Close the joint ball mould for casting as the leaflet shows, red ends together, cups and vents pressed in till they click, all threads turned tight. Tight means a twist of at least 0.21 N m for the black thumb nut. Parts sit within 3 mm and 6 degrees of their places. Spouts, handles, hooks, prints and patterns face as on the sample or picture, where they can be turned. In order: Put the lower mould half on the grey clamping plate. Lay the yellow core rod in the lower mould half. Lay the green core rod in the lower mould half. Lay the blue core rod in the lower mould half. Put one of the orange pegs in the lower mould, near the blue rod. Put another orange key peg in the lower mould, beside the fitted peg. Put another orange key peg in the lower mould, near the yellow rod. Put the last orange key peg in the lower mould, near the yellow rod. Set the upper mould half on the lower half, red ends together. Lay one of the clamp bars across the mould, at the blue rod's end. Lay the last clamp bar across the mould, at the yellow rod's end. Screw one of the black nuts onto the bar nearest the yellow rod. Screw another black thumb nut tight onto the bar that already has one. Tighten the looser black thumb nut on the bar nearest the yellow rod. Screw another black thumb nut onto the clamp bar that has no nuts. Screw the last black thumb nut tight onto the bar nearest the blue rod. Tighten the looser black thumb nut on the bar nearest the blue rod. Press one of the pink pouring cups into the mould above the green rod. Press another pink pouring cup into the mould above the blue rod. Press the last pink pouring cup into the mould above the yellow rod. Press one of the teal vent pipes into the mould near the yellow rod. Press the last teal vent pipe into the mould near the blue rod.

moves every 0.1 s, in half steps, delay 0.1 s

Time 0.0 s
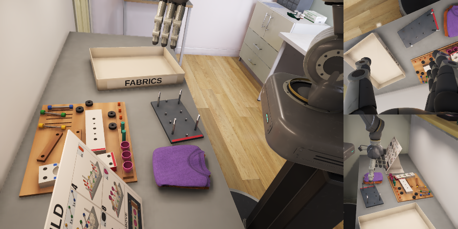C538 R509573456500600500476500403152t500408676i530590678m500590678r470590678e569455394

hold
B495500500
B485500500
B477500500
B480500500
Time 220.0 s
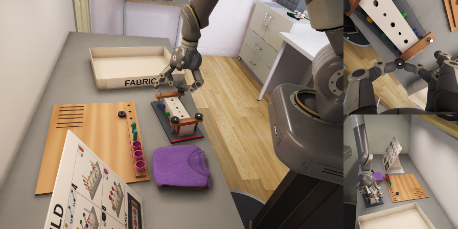C538 R526625448500600500411500545018t500477658i530594677m500518660r470595676e553476397

R501502502500602500500
R502502499500602500500
R500500500500600500500
R500500500500600500500e464522462
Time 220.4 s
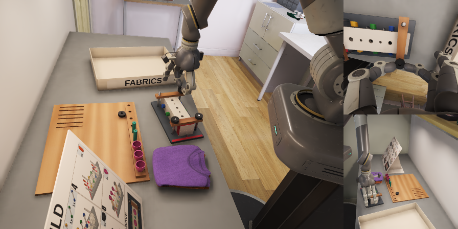C538 R526625448500600500469500595018t500477658i530594676m500518660r470595676e546478390

R502502499500600500500
R500502500500602500500
R500502500500602500500
R499502498502600499500
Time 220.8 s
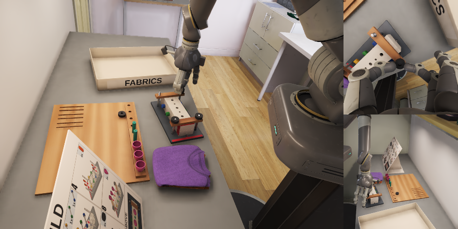C538 R526625448500600499546501589018t500477659i530594676m500518660r470595676e539483383

R499502498502600499500
R499502498500602500500
R500502500500602500500
R500502500500600500500e463550459
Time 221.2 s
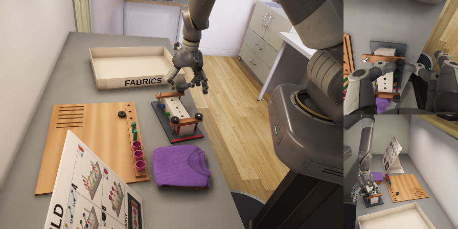C538 R527625448500600500595500530018t500477659i530594676m500518660r470595676e531491374

R498502501500600500500
R498502501499602498500
R498502501499602498500
R498502501500602500500
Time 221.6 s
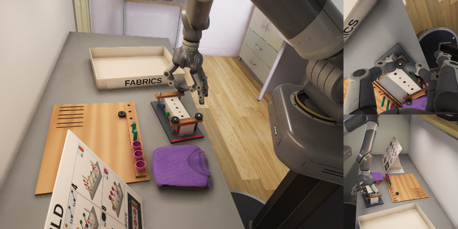C538 R526625448500600500589500454018t500477659i530594676m500518661r470595676e524502365

R498502501500594500500
R498502501500558500500
hold
hold
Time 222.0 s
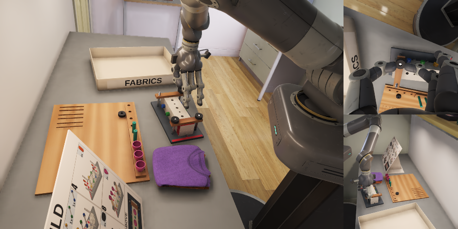C538 R526625447500600500543500410018t500478659i530594676m500519661r470595676e519511360

hold
R500500500500500500500
hold
hold
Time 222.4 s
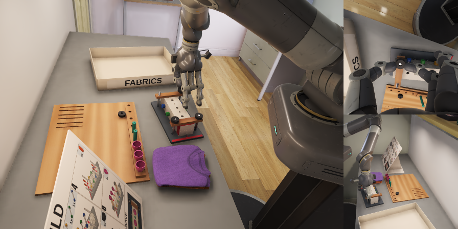C538 R526625447500600500541500409018t500478659i530594676m500519661r470595676e519511360

hold
R500500500500492500500t500505497m500491495
R500502500499480498500t500501499m500498499
R500502500499446498500t500499500m500501500
